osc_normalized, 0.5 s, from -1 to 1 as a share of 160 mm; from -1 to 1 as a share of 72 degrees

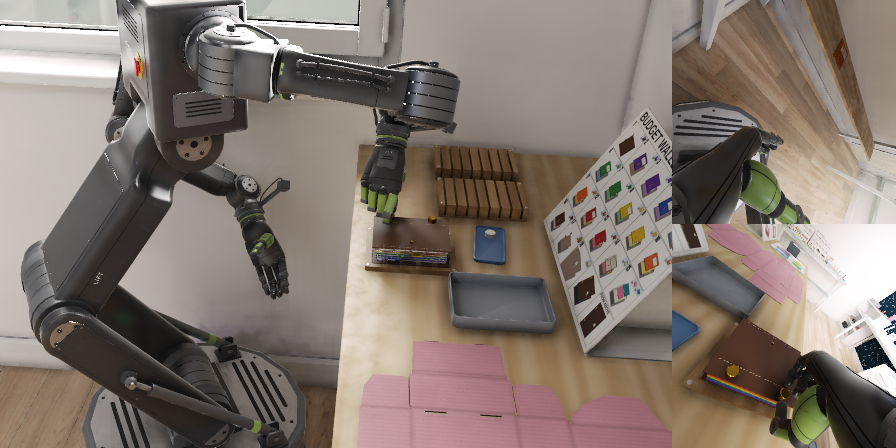R 343 -238 825, 1 1 -100, -61 -79 -1, 11, tips 17 28 107, 17 66 108, 6 43 74, -10 40 66, -21 39 60. L 176 -23 607, -40 -91 -8, -52 16 84, 96, tips 15 12 123, 21 -106 124, 4 -106 125, -13 -107 122, -28 -104 102. Base. Camera -338 -1427 1616, 37 78 -51, 91 -41 3

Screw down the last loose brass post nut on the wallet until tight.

[0.002, -0.021, -0.009, 0.001, -0.004, 0.761, 0.76, 0.000, 0.000, 0.000, 0.000, 0.000, 0.000, 0.000, 0.000, 0.000, 0.000, 0.000, 0.000, 0.000, 0.000, 0.000, 0.001, 0.002, 0.000, 0.000, 0.000, 0.000, -1.00, 0.000, 0.000, 0.000, 0.000, 0.000, 0.000, 0.000, 0.000, 0.000, 0.000, 0.000, 0.000, 0.000, 0.000, 0.000, 0.000, 0.000, 0.000]
